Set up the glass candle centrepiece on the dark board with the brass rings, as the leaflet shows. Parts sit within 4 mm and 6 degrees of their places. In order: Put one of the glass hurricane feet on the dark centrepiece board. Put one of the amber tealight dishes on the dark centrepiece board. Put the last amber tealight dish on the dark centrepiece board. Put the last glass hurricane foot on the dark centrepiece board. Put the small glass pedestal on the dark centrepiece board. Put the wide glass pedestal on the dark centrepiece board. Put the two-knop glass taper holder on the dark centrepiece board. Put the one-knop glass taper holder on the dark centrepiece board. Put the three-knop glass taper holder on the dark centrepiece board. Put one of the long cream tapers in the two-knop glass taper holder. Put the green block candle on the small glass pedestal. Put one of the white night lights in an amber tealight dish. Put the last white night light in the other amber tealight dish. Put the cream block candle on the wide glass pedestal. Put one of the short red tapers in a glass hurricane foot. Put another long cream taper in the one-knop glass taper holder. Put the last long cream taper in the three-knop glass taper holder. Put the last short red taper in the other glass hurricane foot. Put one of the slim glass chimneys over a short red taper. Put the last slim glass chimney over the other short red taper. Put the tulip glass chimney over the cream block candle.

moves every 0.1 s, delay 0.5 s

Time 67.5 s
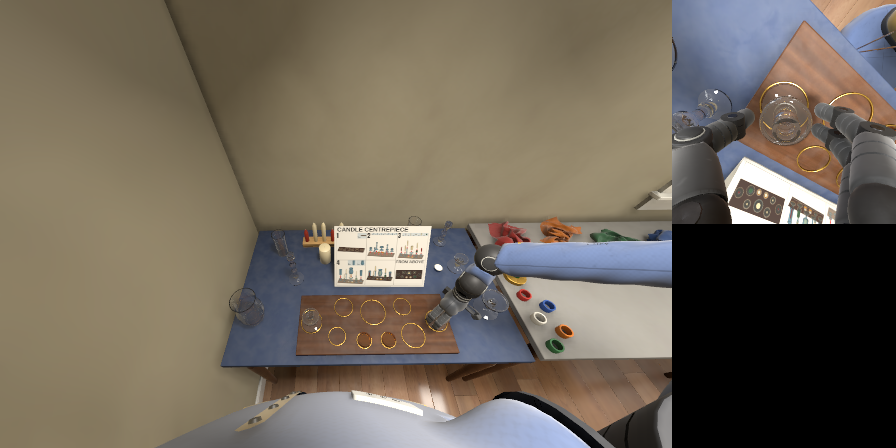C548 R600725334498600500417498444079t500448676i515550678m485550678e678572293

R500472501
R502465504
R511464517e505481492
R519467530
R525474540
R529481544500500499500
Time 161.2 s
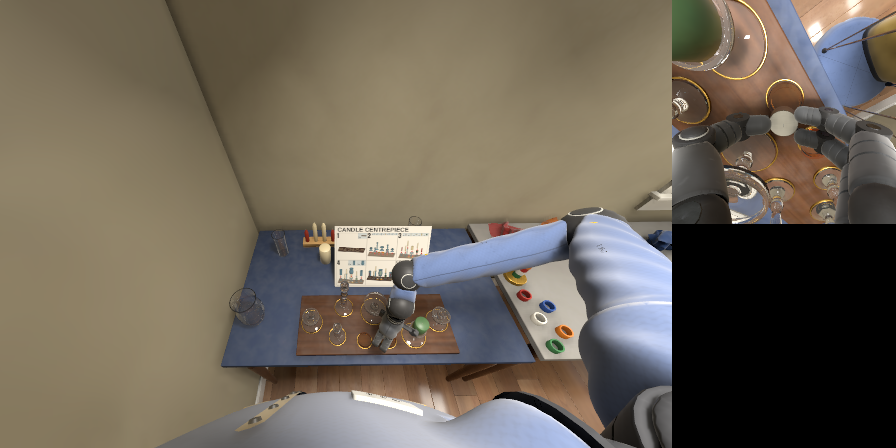C548 R544730319500600500441500420027t500473659i515521660m485524660e642599332

R508502492
R505502495
R501504498
R499506499
R499505499
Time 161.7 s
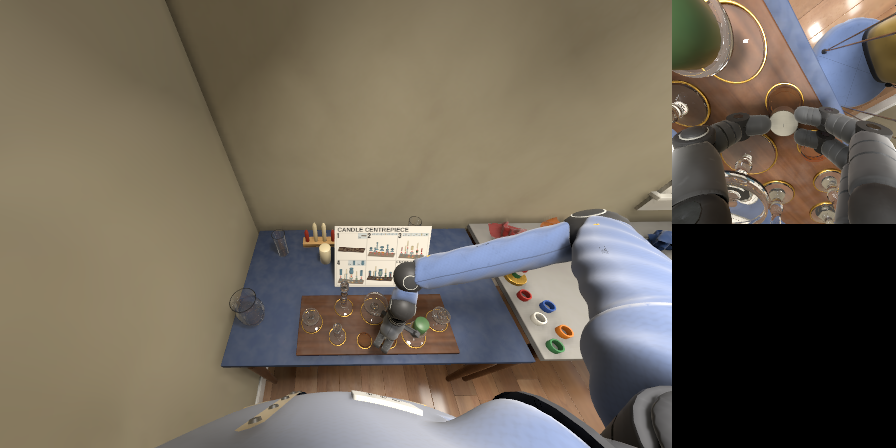C548 R545731317500600500441500420027t500473659i515521660m485524660e644599330

R499503499t500508496i500497499
hold
hold
hold
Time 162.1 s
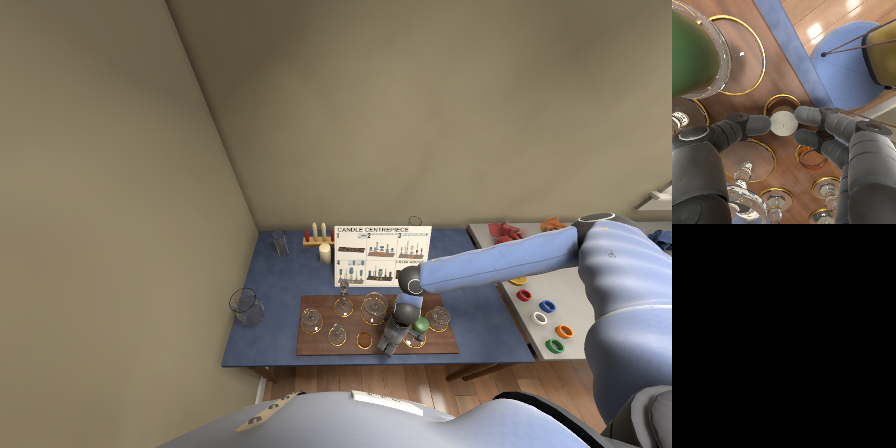C548 R547732315500600500441500419027t500473659i515521660m485524660e646600327

Rt500504498i500498499m500496498
Rt500500501i500499500m500499500
Rt500498500i500502500m500502500
Rt500497500i500503500m500503500
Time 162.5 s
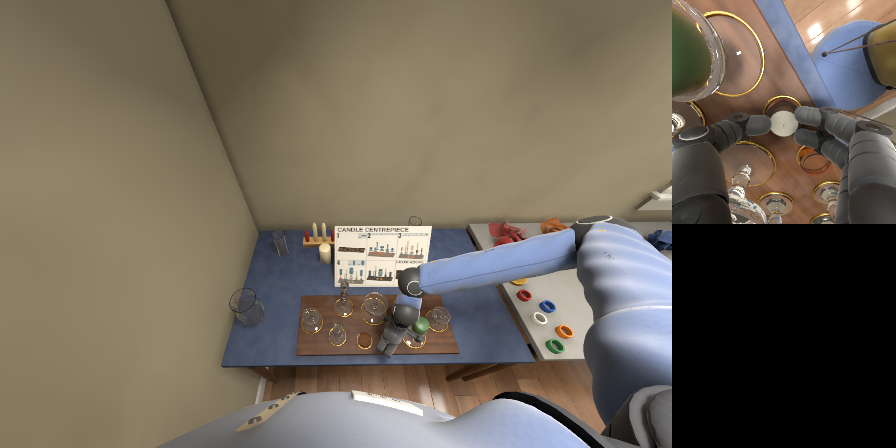C548 R547734315500600500441500420027t500473659i515521660m485524661e646601327

Rt500495500i500505500m500505500
Rt500491500i500512500m500509500
Rt500494500i500510500
hold
Rm500502499
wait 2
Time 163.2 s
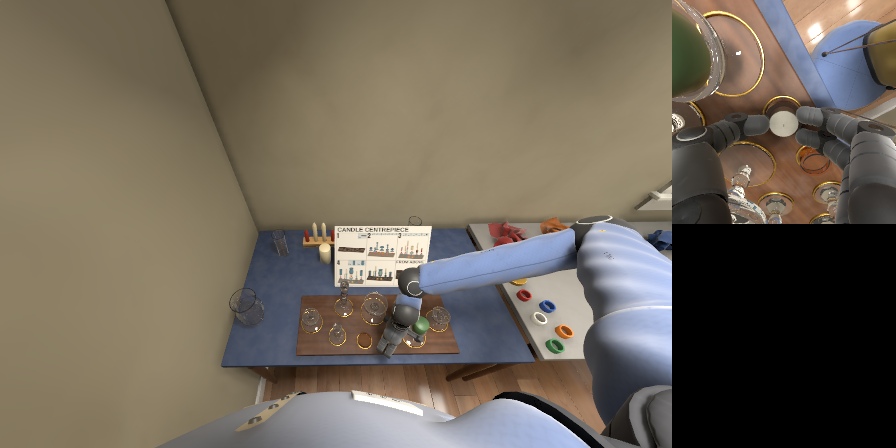C548 R547734315500600500441500420033t500470659i515524660m485527661e646601327

hold
R499496499
R499491499
R499488499
R499488499
R499492499
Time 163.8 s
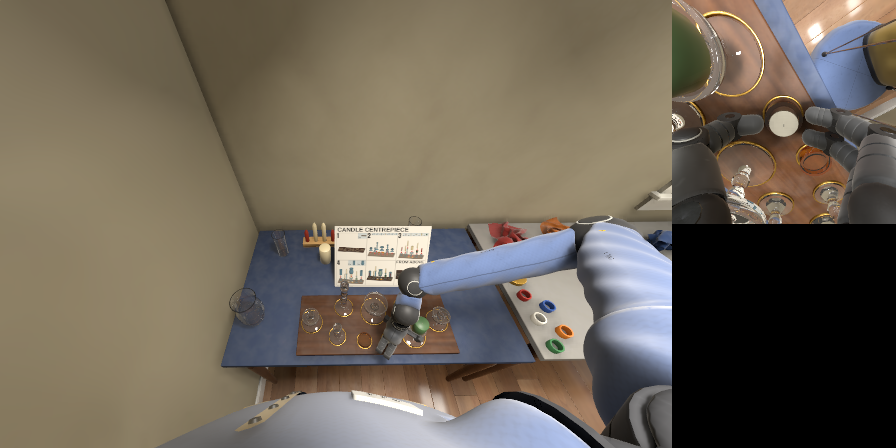C548 R547734315500600500441500420047t500464659i515534660m485534660e646601327

R500496500
hold
hold
hold
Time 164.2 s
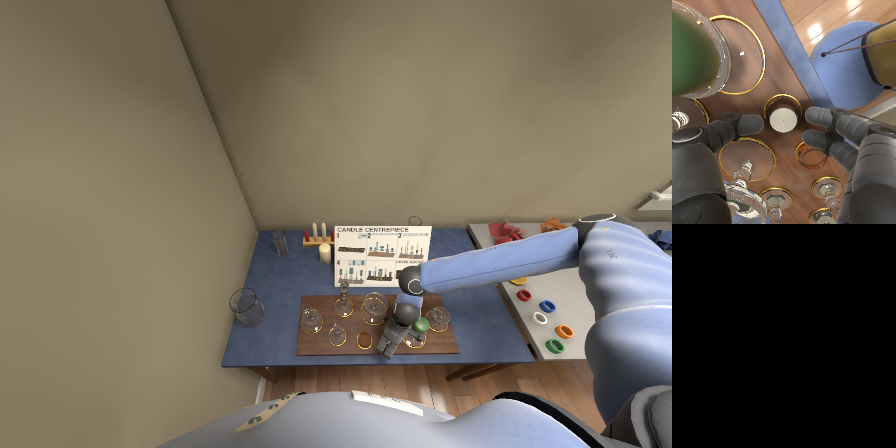C548 R547731315500600500441500420047t500464659i515534660m485534660e646599327

R499491499t500499501i500502501m500502502
R499482499
R500472500e505482503
R502465500e506476504
R507456503e513469499
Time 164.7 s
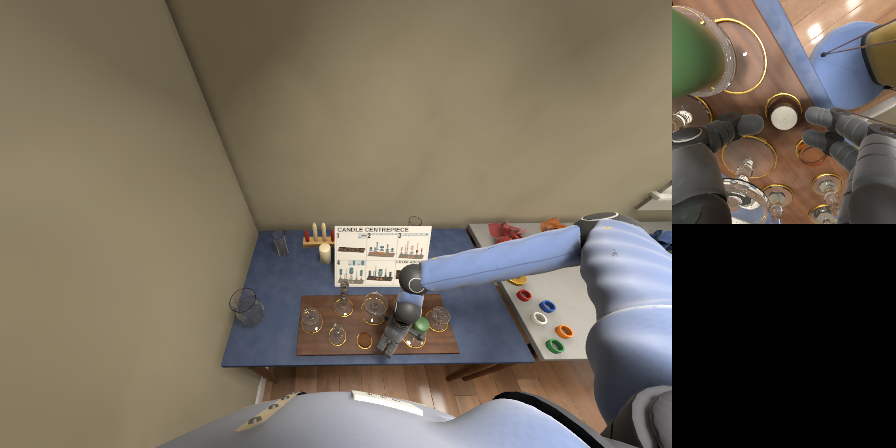C548 R548730315500600500441500420047t500464659i515534660m485534660e647598327

R513452507e519464493
R523455512
R531462517
R538473522
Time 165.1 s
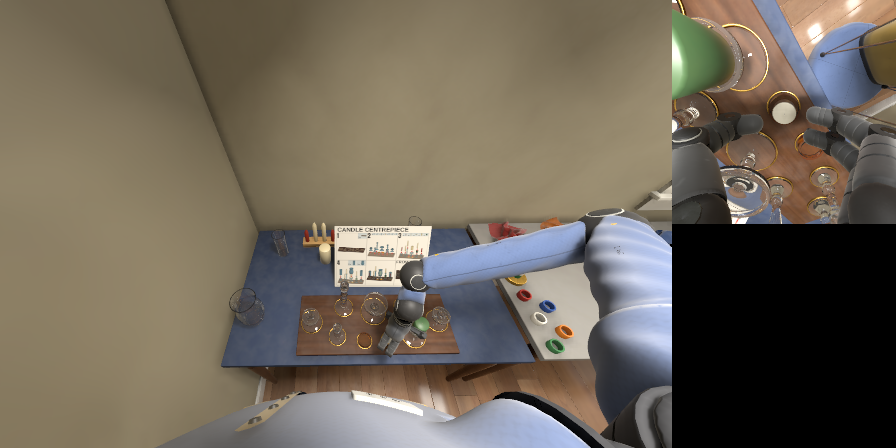C548 R548723315500600500441500420050t500463660i515536661m485536662e647595328

R542484525
R544494528e532481459
R544500530e526485463
R542505531e521490468
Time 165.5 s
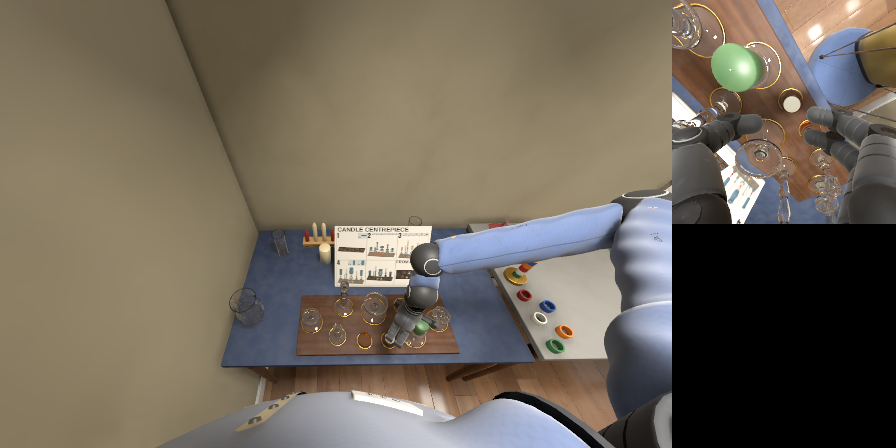C548 R554705318499600501441500420050t500463660i515536661m485536662e655580326

R540508533e516494474
R538511535e511497481
R537514535e507500487
R534516537e503501494
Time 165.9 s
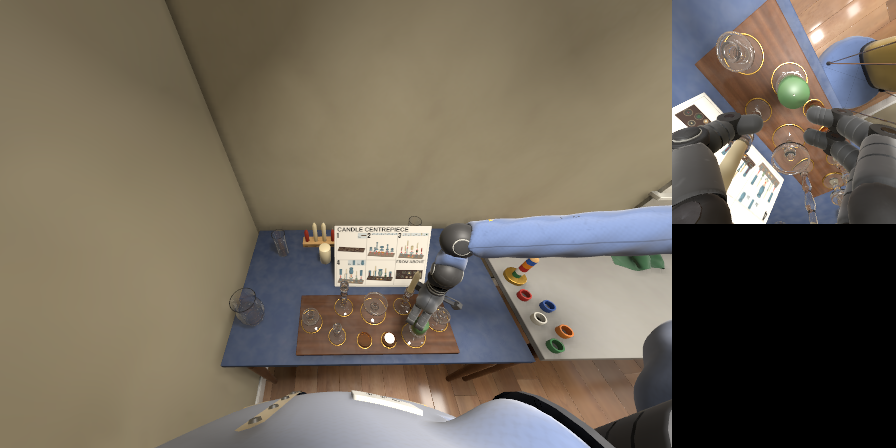C548 R571698329499600500441500420050t500463660i515536661m485536662e669570310

R531517538e500502500
R527518540e497503506
R526519541
R524519543
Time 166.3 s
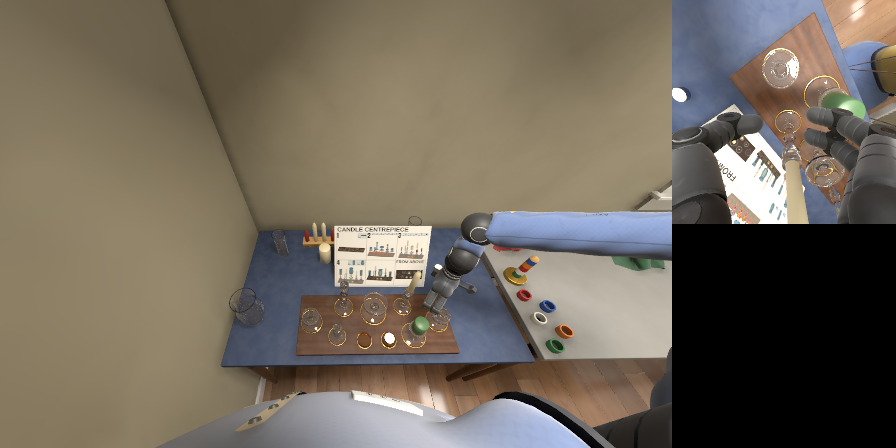C548 R589701343500600499441499420050t500463660i515536661m485536662e675567300

R523519543
R522521542
R522521542e485509521
R521522542
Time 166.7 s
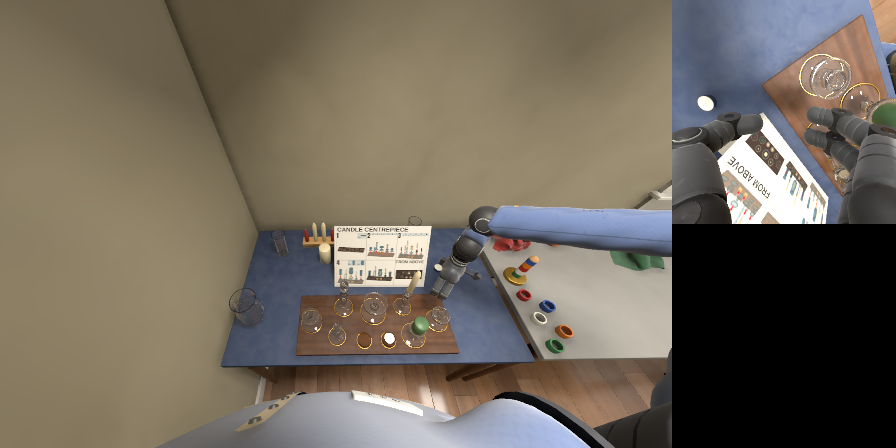C548 R602709359499600499441499420050t500463660i515536661m485536662e674568301

R519523541
R515524533
R511522524
R507517514
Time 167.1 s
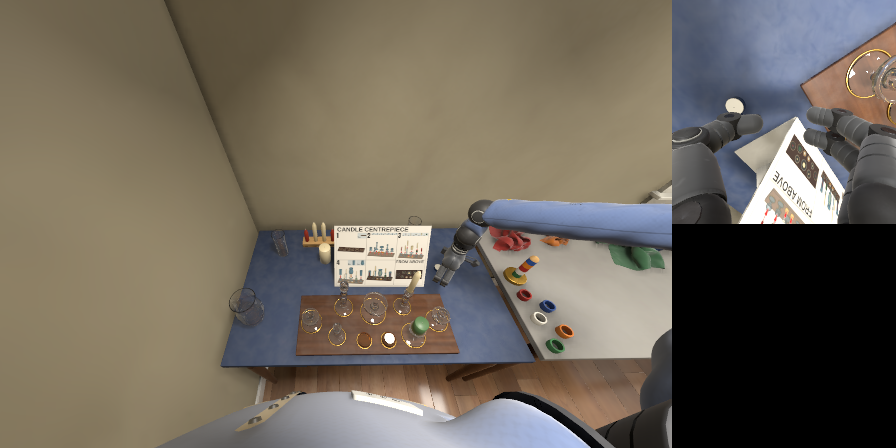C548 R613718377499600499441499420050t500463660i515536661m485536662e670571308

R503512505
R500506502
hold
R499499499
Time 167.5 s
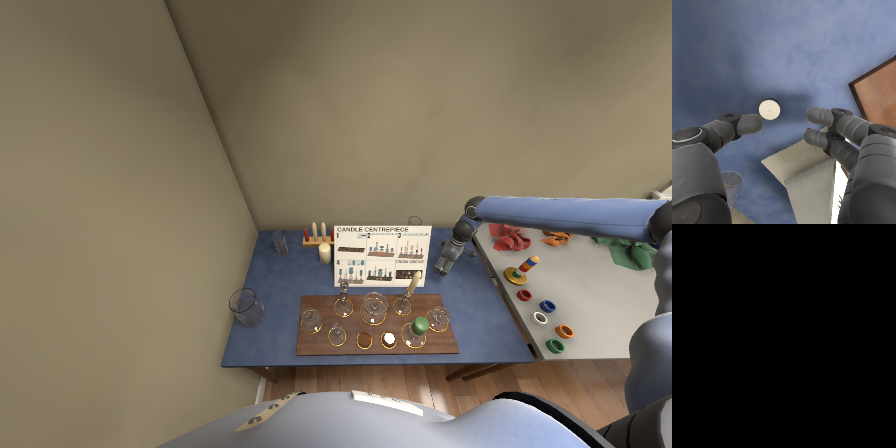C548 R621729394499600499441499420050t500463660i515536661m485536662e662576317

hold
hold
hold
R499503499501499500500t500505499i500495499m500495499
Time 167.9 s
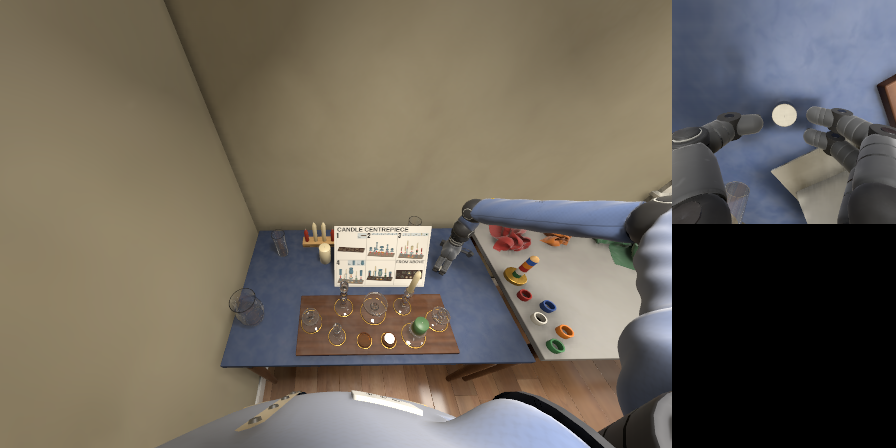C548 R623735398500600500441499420050t500463660i515536661m485536662e659580320

R498507500
R498511499
R498511500t500504499i500494499m500497499
R498509499t500507499m500494499
R498505500i500495500
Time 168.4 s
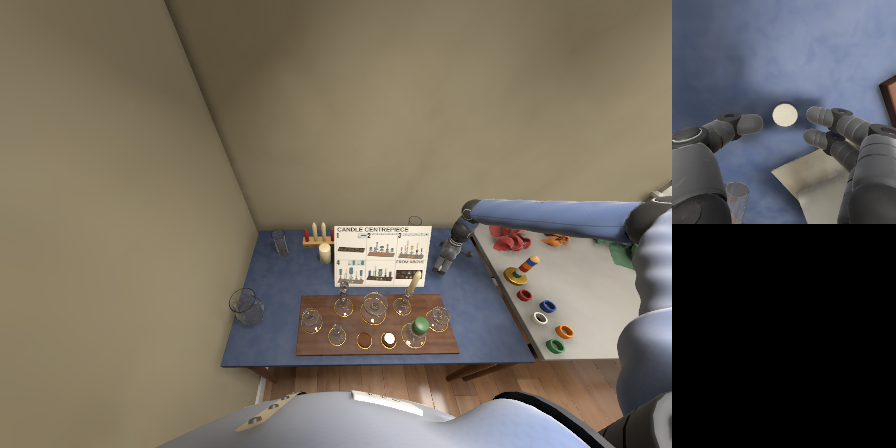C548 R623735398500600500441500420050t500463660i515536661m485536662e659580320

R499502499500500499500t500503500i500495500m500495500
Rt500501500i500495500m500495500
Rt500501500i500495500m500495500
Rt500497500i500500499m500495500
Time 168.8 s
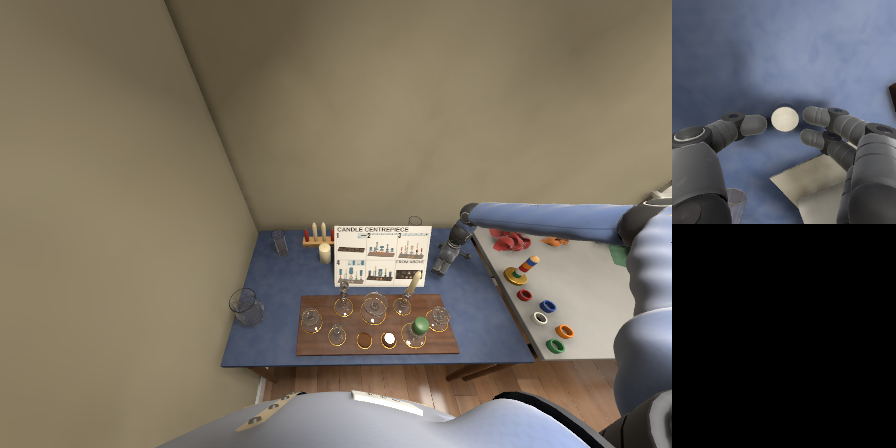C548 R623740399500600500441500419040t500469659i515530660m485531661e657583321

Rt500500499i500499499m500499499
Rt500504498i500498499m500498499
R499497499t500503499m500500499
R499493499t500504499i500497500m500498499e499497502
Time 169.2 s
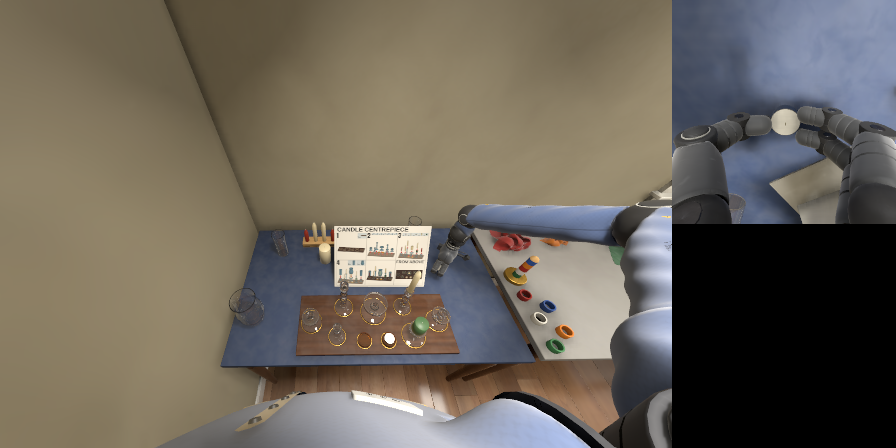C548 R623742399501600500441501419028t500474659i515524660m485525660e656584322

R499488497i500497499m500497499e501494501
R496481492i500496499
R492474484500499500500t500505498i500496498
R488469471500497500500i500495498m500496498
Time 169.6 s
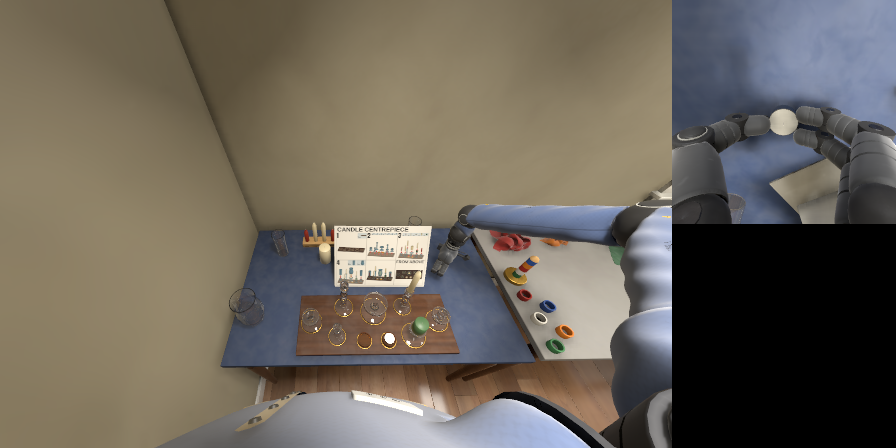C548 R623742399501600500441501419028t500473658i515523660m485523660e656584322

R484467461500496500500t500506498m500495498
R481468456500494500500t500507497i500494498
R479470454499493500500e518484478
R479472453499491500500e516485479
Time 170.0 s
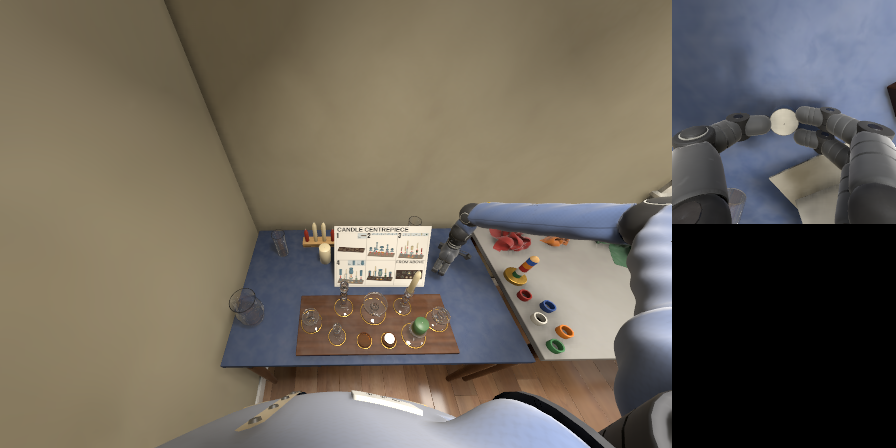C548 R622738397501600501441501419028t500473659i515523660m485523660e658581320

R478473453499490501500i500494497e515488478
R477474453499488501500e514491478
R477476452499487500500e512491481
R476477451499487500500e510492483
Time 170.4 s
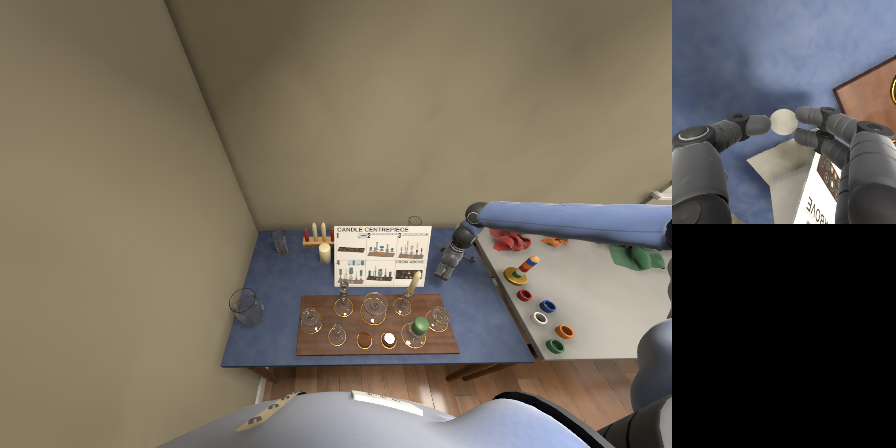C548 R616725383501600502446502416027t500473659i515523660m485523660e667574311

R475477452499486500500e509494484
R473479453499485500500e507497487
R471480454499485500500e504498492
R467480457498485500500e501497501
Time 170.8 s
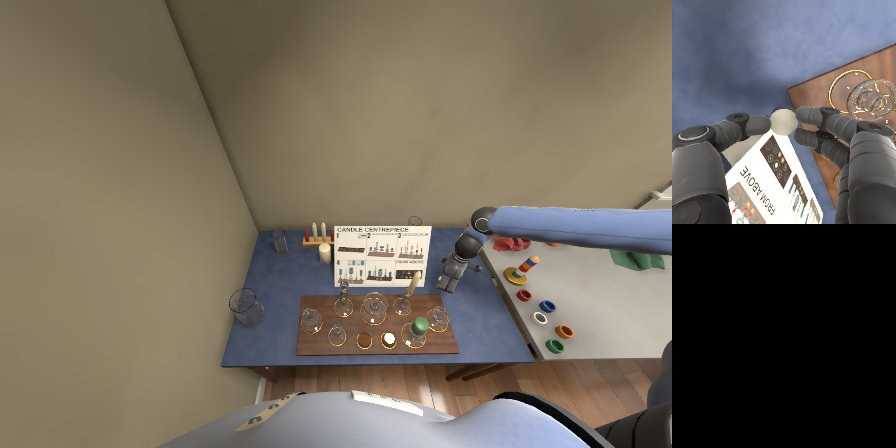C548 R608714364500600502459502409027t500473659i515522660m485523660e674568301

R464480459498484500500e496498509
R459480464499484500500e492500517
R455482468499484500500e485502528
R450490474499485500500e476507541
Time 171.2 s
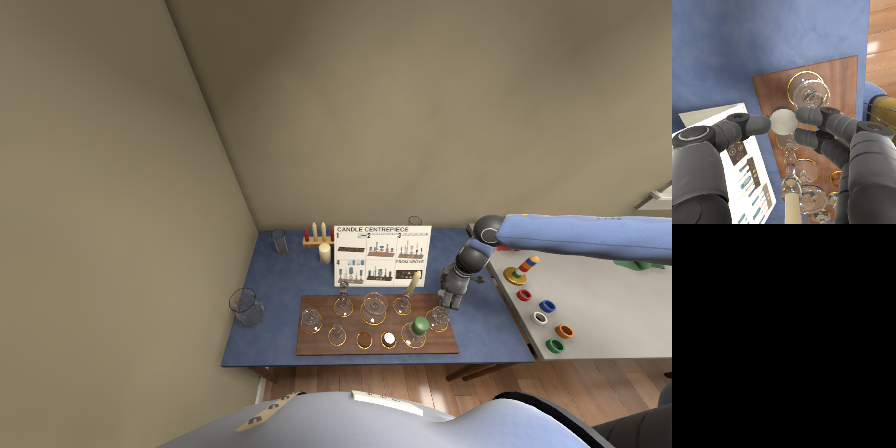C548 R597705345501600502478502402027t500473659i515522660m485523660e678565295

R447500479499485500500e468514549
R446510484499486500500e461521552
R447517487499486500500e455525551
R449523490499488500500e452528547
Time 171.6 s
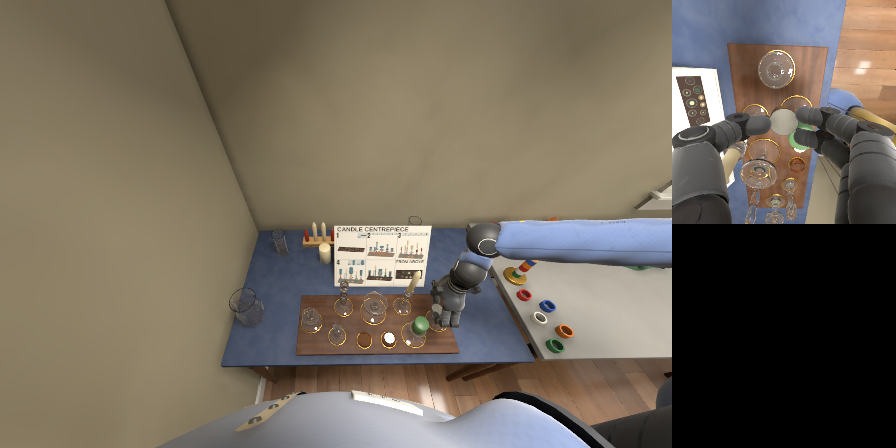C548 R583697328500600501501501400027t500473659i515522660m485523660e676565299

R450526491500489500500e452531541
R451529492500490501500e452533533
R453530493500490501500
R455533494500492500500
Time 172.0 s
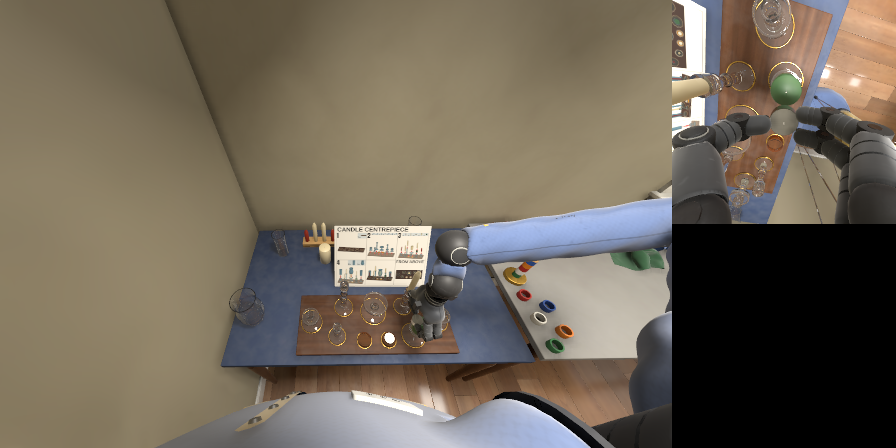C548 R562696319500600501523501403027t500473659i515522660m485523660e661570320

R457534494500494500500
R464532496501496501500
R473527497501498501500
R483520497e487516501
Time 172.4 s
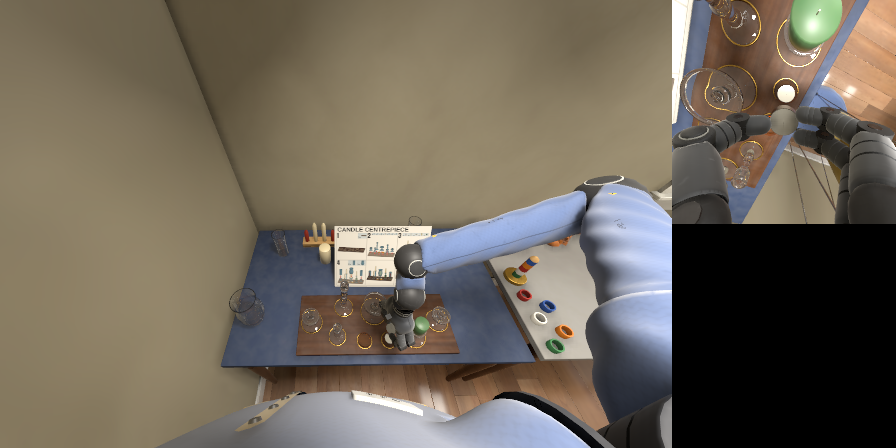C548 R541708315500600500539500408027t500473659i515522660m485523660e639584340

R490514499
R495508499
R498504499
R499501499500499500500
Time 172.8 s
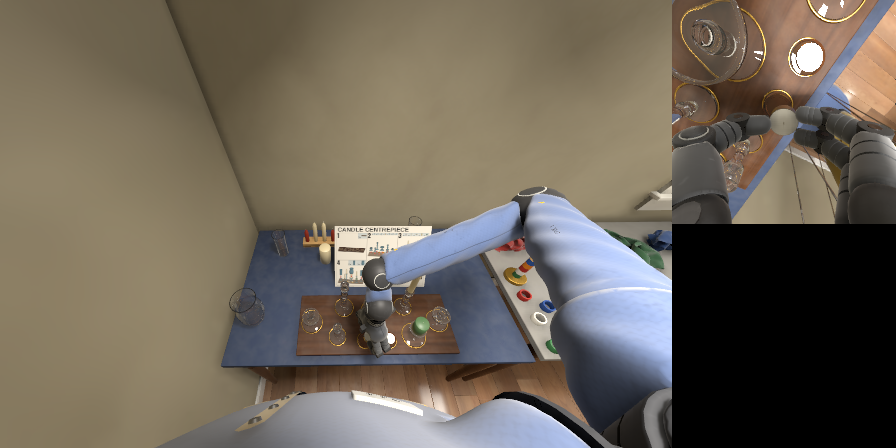C548 R524722314501600500547500412027t500473659i515522660m485523660e619598348

hold
hold
R501500500
R503501501
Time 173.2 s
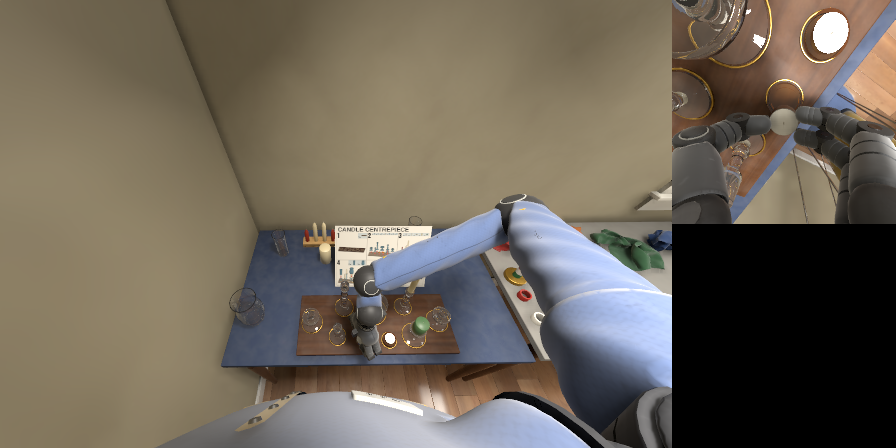C548 R519729313500600500548500412027t500473659i515522660m485523660e614604349

R506501503
R508501505
R507502505
R505502503
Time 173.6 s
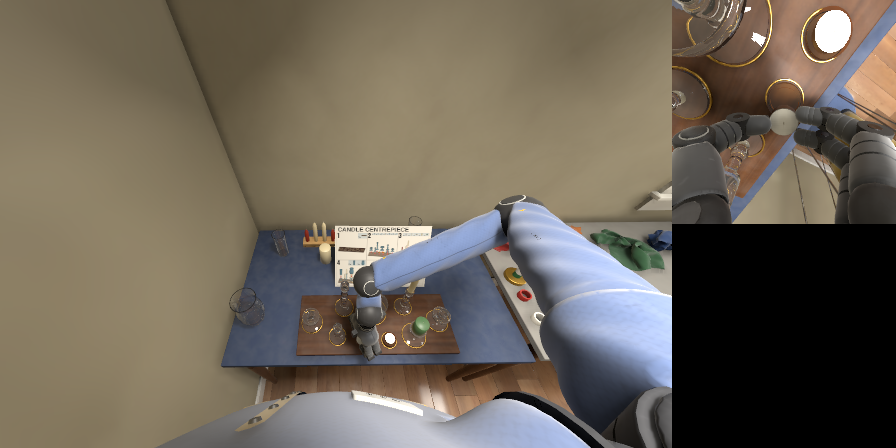C548 R519730313500600500548500413027t500473659i515522660m485523660e614604349

R502504500
R500506499
R499505499
R499503499
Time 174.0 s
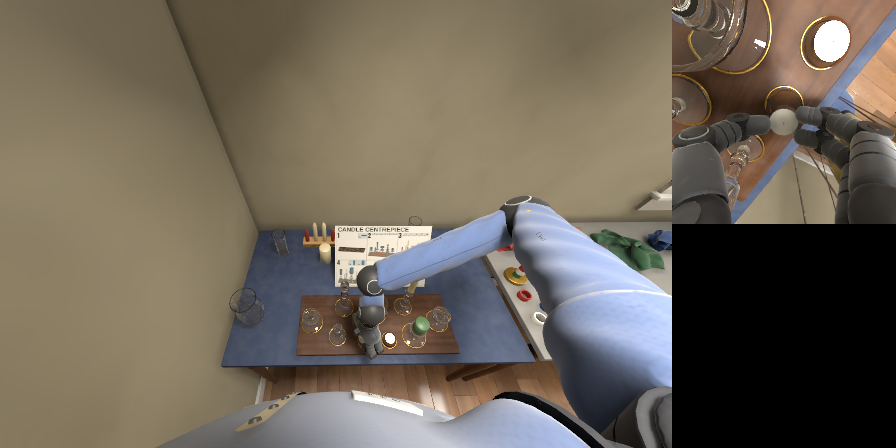C548 R522731315500600500548500413027t500473659i515522660m485523660e617604348

hold
hold
hold
hold
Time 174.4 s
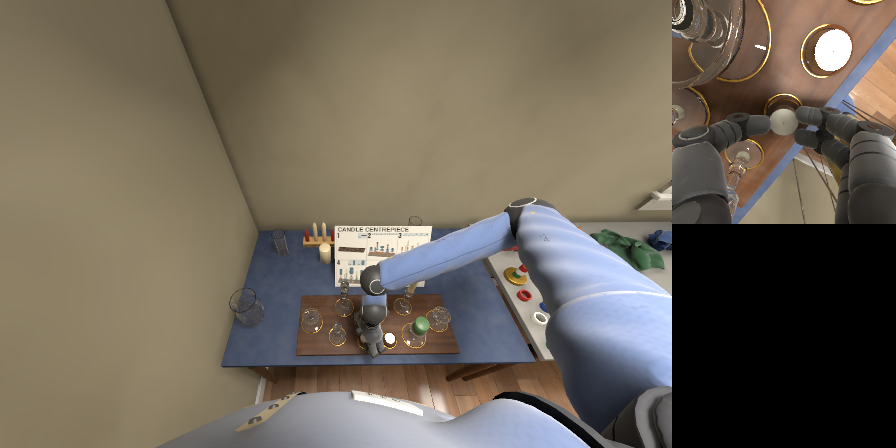C548 R523733316500600500548500412027t500473659i515522660m485523660e619604346

Rt500505498i500495498m500497499
Rt500502499i500498499m500499500
Rt500499500i500501500m500501500
Rt500498500i500502500m500502500
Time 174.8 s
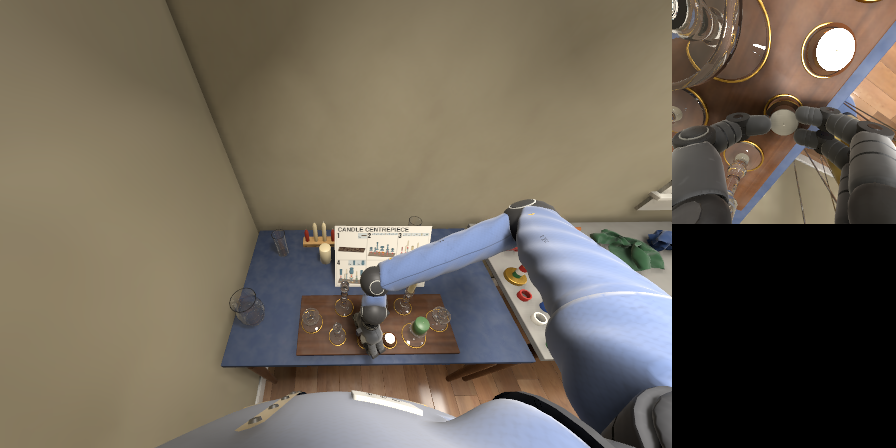C548 R523734316500600500548500412027t500473659i515522660m485523660e619605346

Rt500496500i500504500m500504500
Rt500492500i500510500m500509500
Rt500493500i500510500m500509499
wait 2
Rm500501500
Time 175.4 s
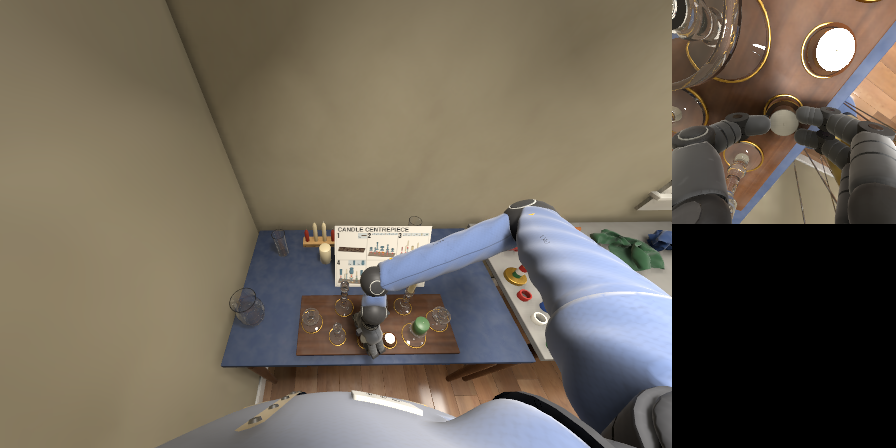C548 R523734316500600500548500412030t500472659i515523660m485525661e619605346

R499498499
R499491499
R499482499
R499476499
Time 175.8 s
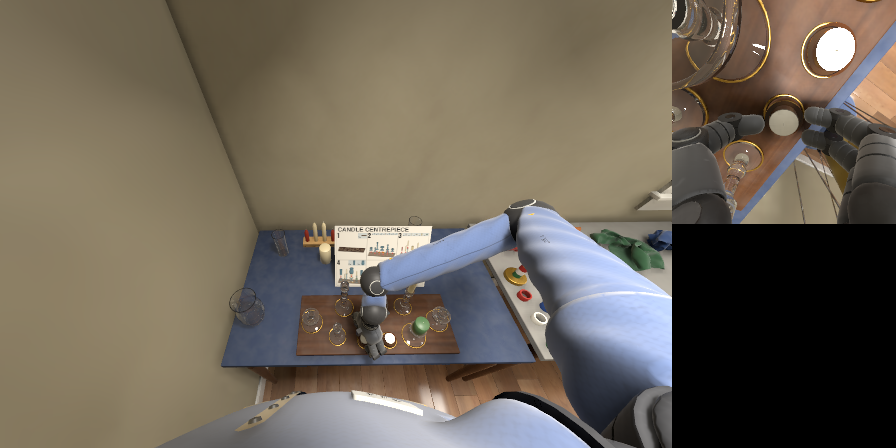C548 R523734316500600500548500412047t500464659i515534660m485534660e619605346

R499475500e502483506
R499479499e502485505
R499486499e503490503
R499493499e503495501
R499497499
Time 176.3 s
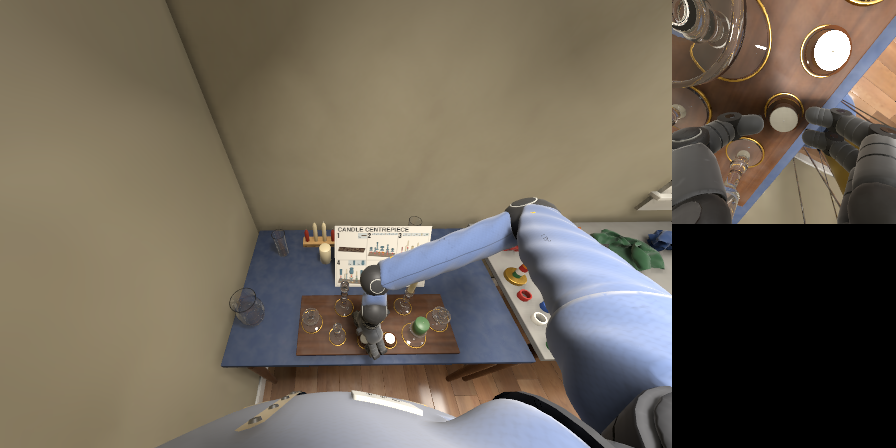C548 R523731316500600500548500412047t500464659i515534660m485534660e619603346

hold
hold
hold
Rt500494507i500507507m500507507
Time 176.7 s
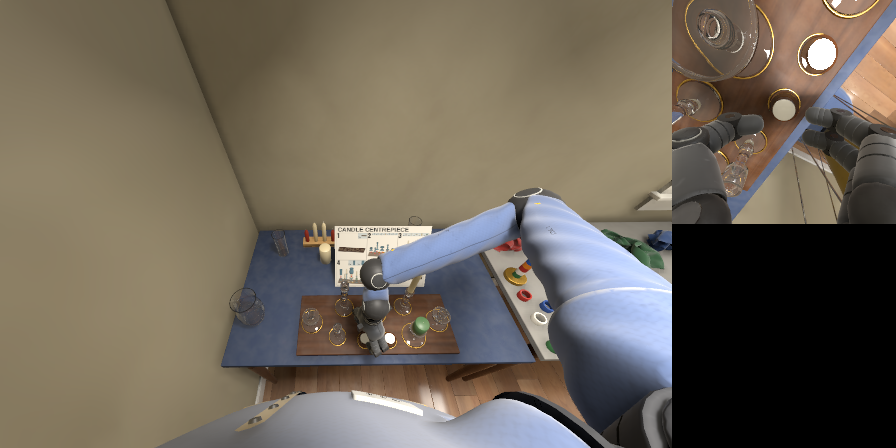C548 R523723316500600500548500412047t500464659i515534660m485534660e619598349

Rt500477517i500524516m500524517
Rt500457518i500543518m500543518
Rt500459511i500546510m500546510
Rt500469501
Rt500484497i500513498m500513498
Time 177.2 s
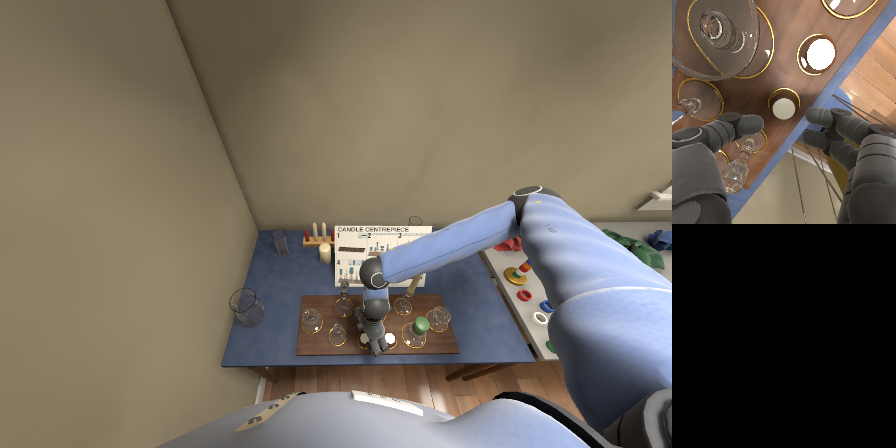C548 R523722316500600500548500412048t500464659i515534660m485534660e619597349

Rt500493498
hold
R499498499t500505500i500496500m500496500
R496492500t500512500i500488500m500488500
